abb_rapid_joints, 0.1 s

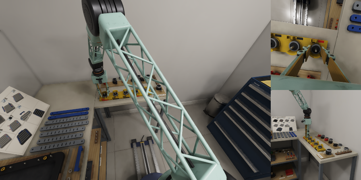R joints -24 54 86 0 40 24, 839 367 51, 0 0 -100, 0 100 0, 48. Torso joints 145. Base. Camera 62 196 780, 72 -13 -68, -17 -99 0
MoveAbsJ [-24.4,53.9,85.9,0.0,40.3,24.3], vmax, fine, tool0;
g_MoveTo 47.8;
Set_torso [144.9];
Set_base [0.0,0.0,0.0];

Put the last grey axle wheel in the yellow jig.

MoveAbsJ [-24.4,54.0,85.9,0.0,40.3,24.4], vmax, fine, tool0;
g_MoveTo 67.1;
